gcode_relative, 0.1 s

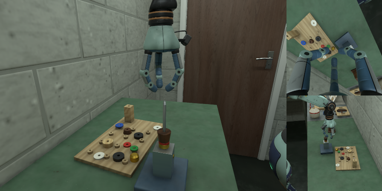R 356 243 1074, -1 0 -100, -61 79 1, 28, tips 0 -24 146, 18 10 146, -18 11 145. Base. Camera 133 633 1190, 56 -77 -30, -82 -58 -2

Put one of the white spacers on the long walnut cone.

G91 G1 X10.2 Y-14.8 Z-14.8 A-0.2 B0.1 C-0.3 S34.5
